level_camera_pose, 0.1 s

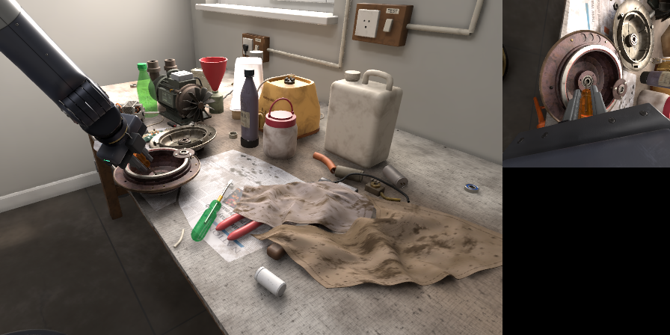R -259 375 687, 20 84 51, 31 -55 78, 19. Base. Camera 461, 0 49 87, 100 0 0
R435594422520584551531445578019 B500500500

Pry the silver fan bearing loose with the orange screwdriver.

R435595421522580556530440574000
